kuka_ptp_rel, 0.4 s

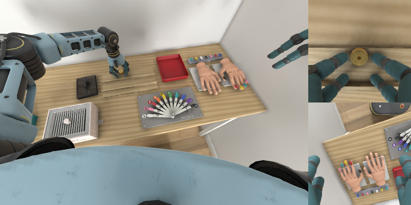R joints 3 132 11 108 -46 88 110, 385 -351 1163, 0 0 -100, 0 100 0, 112, tips 19 -66 131, 19 66 131, -19 66 131, -19 -66 131. L joints 88 37 -110 69 -83 70 -41, 565 255 845, -1 0 -100, 30 -95 0, 33, tips 18 25 131, 19 -25 131, -19 -25 131, -19 25 131. Torso joints 697. Base. Head 6 63. Camera 117 6 1377, 45 5 -89, 11 -99 0

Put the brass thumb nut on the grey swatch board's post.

L: PTP_REL {A1 -0.21, A2 -0.16, A3 0.02, A4 -0.22, A5 -0.04, A6 -0.10, A7 -0.02}
L: GRIP(31.8)
L: SET_thumb({thumb_x 0.0, thumb_y -2.0, thumb_z 0.0})
L: SET_index({index_x 0.0, index_y 2.7, index_z 0.3})
L: SET_middle({middle_x 0.0, middle_y 3.1, middle_z 0.2})
L: SET_ring({ring_x 0.0, ring_y -2.7, ring_z 0.2})
